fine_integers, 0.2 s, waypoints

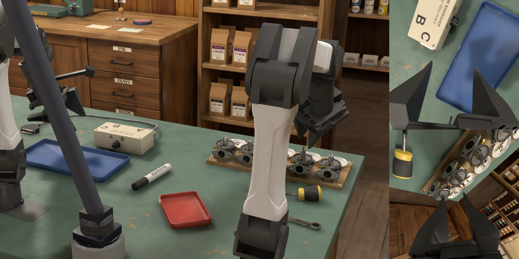R 460 -251 123, 55 8 -83, 41 84 36, 32. L 351 333 99, 27 -24 -93, -93 -33 -18, 75. Camera -704 -583 627, 82 44 -38, 47 -88 1
46026,-25108,12287,6932,24892,3218,3219,35144,33256,9871,24678,-17910,5654,7500

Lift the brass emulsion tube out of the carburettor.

47220,-24444,11896,4047,24948,2537,3220,35144,33256,9871,24678,-17910,5654,7500
